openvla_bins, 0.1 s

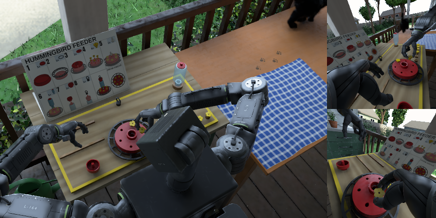R -88 84 1389, -30 82 48, -85 -46 26, 21, tips 12 22 104, 20 55 105, 5 55 106, -8 34 48, -18 35 43. L -307 110 1260, 42 59 69, -15 79 -59, 50, tips 13 -8 104, 20 -71 105, 5 -70 105, -8 -34 55, -18 -33 50. Base. Camera 1281, 8 -58 -81

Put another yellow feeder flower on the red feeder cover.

114 132 126 128 128 127 20 128 128 128 128 128 128 128 128 128 128 129 127 128 128 128 128 128 128 128 128 128 158 128 128 128 128 128 128 128 128 128 128 128 128 128 128 128 128 128 128
